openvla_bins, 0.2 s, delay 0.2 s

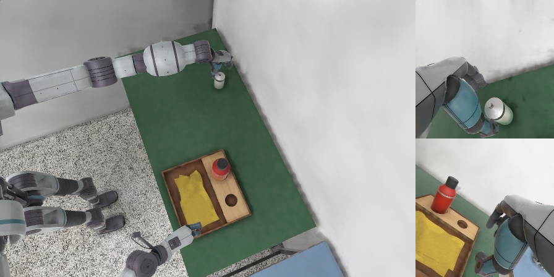R -73 383 1110, 28 18 94, 84 -52 -14, 38, tips 23 18 143, 23 98 145, 9 55 92. L 70 -362 1452, -3 34 94, -78 58 -24, 85, tips 21 -6 153, 30 -111 155, 6 -111 154. Base. Camera 1387, 4 -34 -94

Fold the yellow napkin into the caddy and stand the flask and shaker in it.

128 128 128 128 128 128 82 128 128 128 128 128 128 128 128 128 128 135 145 128 128 128 151 128 126 128 128 130 128 128 130 128 128 128 128
